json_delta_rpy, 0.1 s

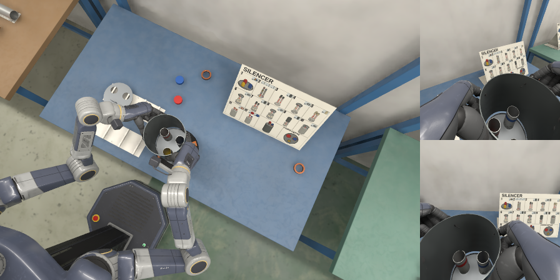R 519 -214 350, 13 54 -83, 96 -27 -3, 68, tips 7 -9 123, 13 103 124, 6 45 65, -10 42 58, -21 40 53. L 546 -113 345, -17 -57 -80, -97 24 4, 70, tips 6 11 122, 12 -103 124, 7 -45 64, -10 -43 57, -22 -41 52. Base. Camera 441 -379 1260, 16 8 -98, 46 -89 1

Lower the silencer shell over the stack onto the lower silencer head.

{"right": {"position": {"x": 0.0, "y": -0.2, "z": -1.0}, "grip": 0.56, "thumb": {"thumb_x": 0.0, "thumb_y": -1.5, "thumb_z": -0.5}, "index": {"index_x": -0.2, "index_y": 1.7, "index_z": -0.6}}, "left": {"position": {"x": -0.4, "y": -0.4, "z": -0.3}, "grip": 0.57, "thumb": {"thumb_x": -0.2, "thumb_y": -2.6, "thumb_z": 0.7}, "index": {"index_x": -0.4, "index_y": 2.6, "index_z": 0.4}}}
